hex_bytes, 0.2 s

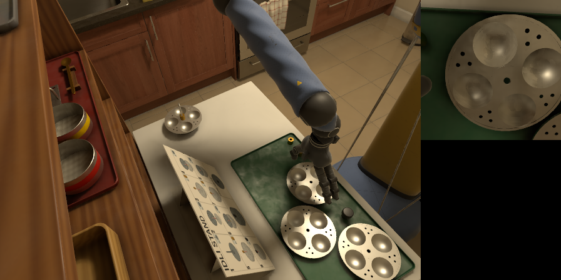R 253 856 486, 0 100 0, 43 0 -90, 152, tips 0 -82 176, 15 116 164, -15 116 163. Camera 912, -9 79 61, 99 11 0

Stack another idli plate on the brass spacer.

80C7F18A28128027FF0008008008008008137F180081A7EA
